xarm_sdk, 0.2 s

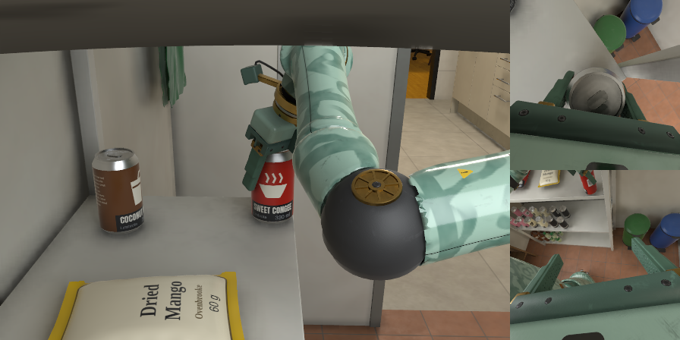R 372 -79 261, 33 67 -67, 89 -46 -3, 110. L 581 312 68, 42 -2 -91, -6 -100 -1, 65. Camera 75 818 361, 68 -64 -37, -69 -73 0
right.set_servo_cartesian([372.1, -79.0, 261.3, -177.6, -48.1, 60.5])
right.set_gripper_position(850)
left.set_servo_cartesian([580.5, 311.9, 67.8, -179.6, -24.8, -3.8])
left.set_gripper_position(499)

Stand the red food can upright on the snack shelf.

right.set_servo_cartesian([371.9, -79.2, 261.4, -177.6, -48.2, 60.6])
left.set_servo_cartesian([580.3, 311.5, 68.1, -179.6, -24.8, -3.7])
left.set_gripper_position(676)
